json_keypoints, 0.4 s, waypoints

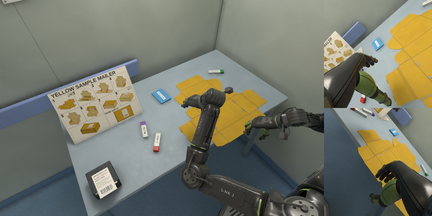R 358 -78 849, -1 2 -100, 91 41 0, 46, tips 15 17 124, 21 77 126, 4 77 125, -13 78 122, -28 80 110. L 571 136 960, 0 0 -100, -100 0 0, 96, tips 15 12 123, 21 -106 124, 4 -106 125, -13 -107 122, -28 -104 102. Base. Camera 122 561 1687, 58 -31 -75, -52 -86 -5
{"right": {"points": [358.6, -79.7, 969.1, 327.9, -91.3, 849.1, 387.8, -64.4, 849.1], "thumb": [15.1, 16.6, 124.1], "index": [20.6, 77.0, 125.6], "middle": [4.2, 77.3, 125.1], "ring": [-12.9, 77.7, 121.8], "little": [-27.6, 79.9, 109.7]}, "left": {"points": [570.9, 136.0, 1080.3, 513.0, 136.4, 960.2, 629.0, 136.4, 960.3], "thumb": [15.0, 12.0, 123.1], "index": [21.1, -105.6, 124.2], "middle": [4.0, -106.2, 125.3], "ring": [-12.6, -106.9, 121.5], "little": [-28.1, -104.4, 102.2]}, "base": [0.0, 0.0, 0.000]}

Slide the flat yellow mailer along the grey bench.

{"right": {"points": [361.4, -78.3, 968.1, 330.4, -90.3, 848.3, 390.0, -63.3, 848.0], "thumb": [15.0, 16.7, 124.1], "index": [20.6, 77.8, 125.6], "middle": [4.2, 77.8, 125.1], "ring": [-12.8, 78.5, 121.7], "little": [-27.4, 79.3, 109.5]}, "left": {"points": [573.7, 137.5, 1078.4, 515.6, 137.6, 958.5, 631.6, 137.6, 958.4]}, "base": [-12.8, -5.1, -0.022]}
